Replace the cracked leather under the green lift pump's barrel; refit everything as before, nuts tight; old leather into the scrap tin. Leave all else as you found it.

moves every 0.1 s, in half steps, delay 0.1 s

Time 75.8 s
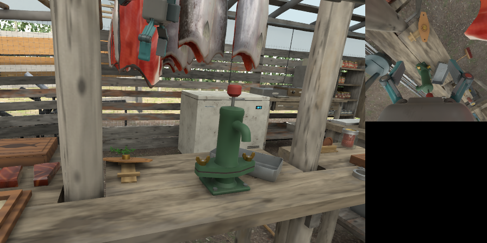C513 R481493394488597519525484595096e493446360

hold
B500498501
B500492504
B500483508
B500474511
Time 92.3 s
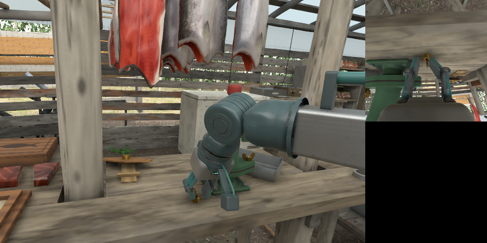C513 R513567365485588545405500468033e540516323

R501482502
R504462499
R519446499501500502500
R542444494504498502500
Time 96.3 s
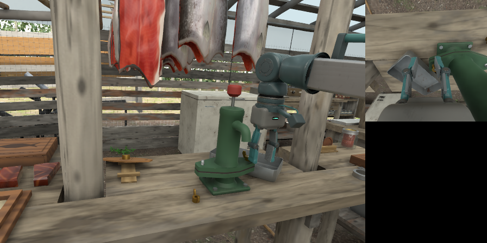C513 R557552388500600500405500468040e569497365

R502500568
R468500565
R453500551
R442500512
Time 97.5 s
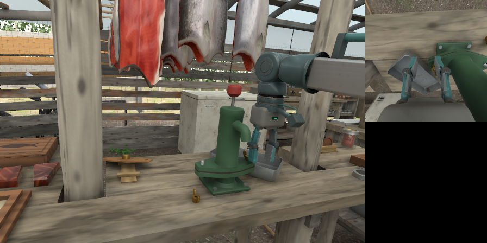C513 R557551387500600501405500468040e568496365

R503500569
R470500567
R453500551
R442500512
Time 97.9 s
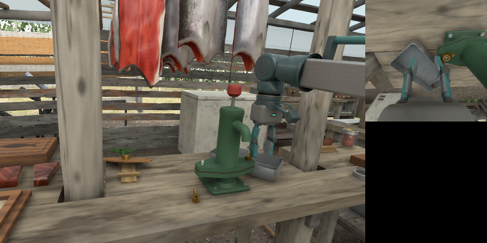C513 R558551398500600500405500468040e570496375

R438500476
R463500446
R498500432
R530498433
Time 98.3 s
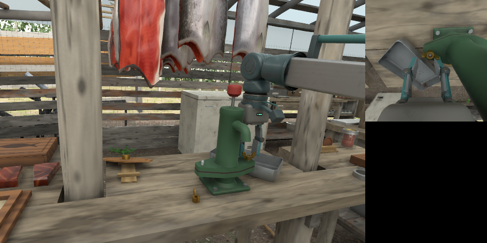C513 R549551394500600500405501468040e562496374

R545498447
R558500485
R562500524
R537500554
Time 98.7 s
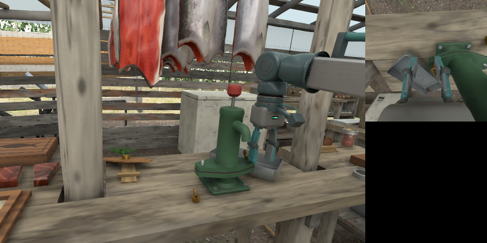C513 R557551387500600501405500468040e568496365

R503500569
R470500567
R456500552
R443500514
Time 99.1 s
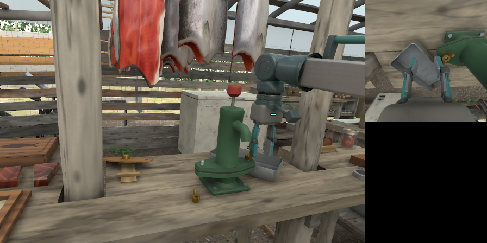C513 R558551398500600500405500468040e570496374

R438500476
R461500447
R496500434
R529498434
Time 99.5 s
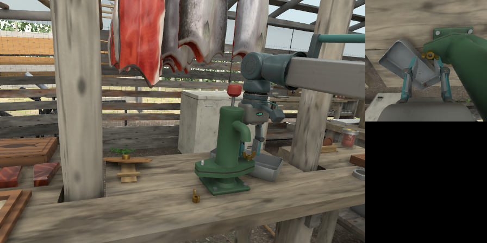C513 R549551394500600500405501468039e562496374

R544498445
R557500483
R564500523
R539500553
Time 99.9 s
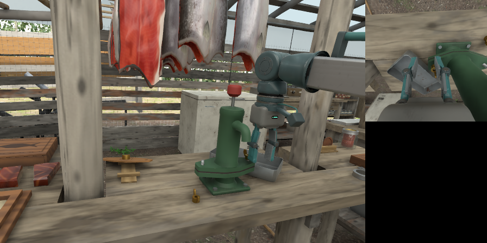C513 R557551387500600501405500468040e568496365

R505500568
R471500566
R456500555
R443500517
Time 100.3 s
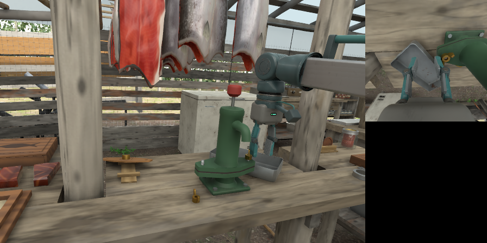C513 R558551398500600500405500468040e570496374

R437500479
R461500447
R496500434
R521498440
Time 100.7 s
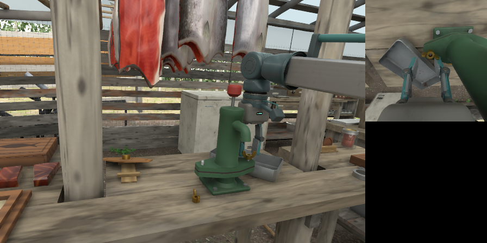C513 R549551395500600500405501468040e562496374

R525498457
R519500479
R513502491
R502500496504500502500
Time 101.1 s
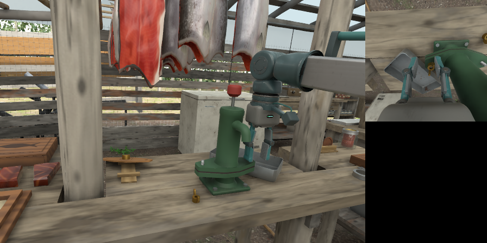C513 R553551387500600501405500468040e566496366

R492498499514500505500
R487498502523500508500
R488498507530500510500
R491500511537500513500
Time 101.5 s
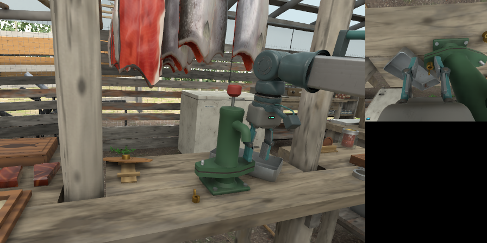C513 R552550387497600509405500468040e567496362

R491500511539500513500
R490498510541500512500
R489498508538500512492
R489498505533500511500
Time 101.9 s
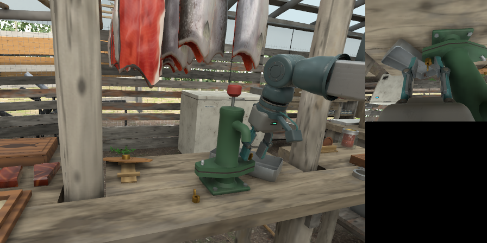C513 R550550389490594532405500468040e569498352

R492500506524500510500
hold
R498500501507500502500
hold
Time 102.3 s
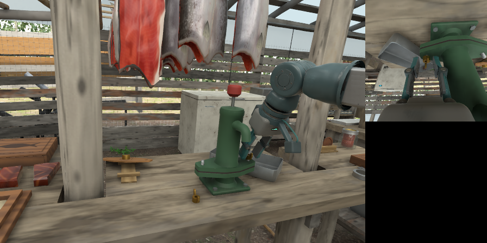C513 R549550390485589544405500468032e571501344

hold
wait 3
R500500500500500500480
hold
hold
